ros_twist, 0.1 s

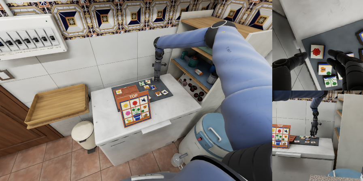R 943 -447 60, 0 1 -100, -96 29 0, 61, tips 0 -42 177, 15 41 178, -15 41 178. Base. Camera 137 -28 761, 68 -18 -72, -25 -97 0

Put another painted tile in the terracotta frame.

twist: {linear: {x: -0.003, y: -0.004, z: -0.035}, angular: {x: -0.05, y: -0.03, z: 0.00}}
gripper: {position: 0.061}
thumb: {thumb_x: 0.000, thumb_y: 0.000, thumb_z: 0.000}
index: {index_x: 0.000, index_y: 0.000, index_z: 0.000}
middle: {middle_x: 0.000, middle_y: 0.000, middle_z: 0.000}
cmd_vel: {linear: {x: 0.000, y: 0.000}, angular: {z: 0.00}}
